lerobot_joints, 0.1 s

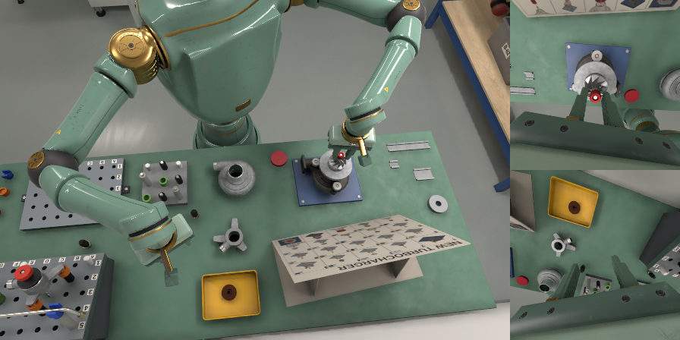R joints 78 66 -58 99 136 -136 81, 460 -403 256, 0 0 -100, 0 -100 0, 58. L joints 101 28 -100 96 124 -99 58, 482 114 187, -1 0 -100, -63 -78 0, 26. Torso joints 357. Base. Camera 683 -345 1014, -33 25 -91, 58 81 1
{"right_j1.pos": 77.8, "right_j2.pos": 65.8, "right_j3.pos": -57.6, "right_j4.pos": 98.8, "right_j5.pos": 135.6, "right_j6.pos": -135.7, "right_j7.pos": 81.1, "right_grip.pos": 53, "left_j1.pos": 100.8, "left_j2.pos": 28.5, "left_j3.pos": -100.1, "left_j4.pos": 96.3, "left_j5.pos": 123.8, "left_j6.pos": -98.6, "left_j7.pos": 58.3, "left_grip.pos": 23, "t1.pos": 356.9, "forward.pos": 0.0, "left.pos": 0.0, "turn_left.pos": 0.0}

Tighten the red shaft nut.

{"right_j1.pos": 77.8, "right_j2.pos": 65.8, "right_j3.pos": -57.6, "right_j4.pos": 98.8, "right_j5.pos": 135.6, "right_j6.pos": -135.7, "right_j7.pos": 81.1, "right_grip.pos": 53, "left_j1.pos": 104.5, "left_j2.pos": 27.7, "left_j3.pos": -105.1, "left_j4.pos": 96.2, "left_j5.pos": 125.0, "left_j6.pos": -93.7, "left_j7.pos": 84.3, "left_grip.pos": 23, "t1.pos": 356.9, "forward.pos": 0.1, "left.pos": 0.0, "turn_left.pos": 0.0}
